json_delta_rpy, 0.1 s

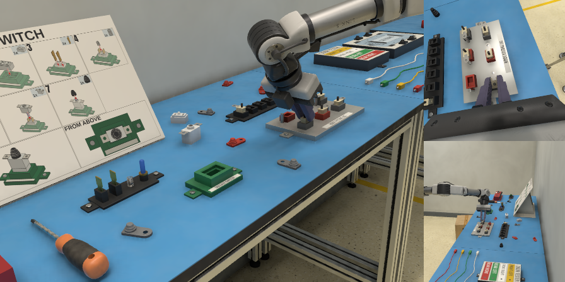R 737 -264 44, -23 -55 -80, -92 39 -1, 14. Base. Camera 599 644 379, 34 -85 -40, -94 -35 -6

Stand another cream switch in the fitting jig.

{"arm": {"grip": 0.24}}
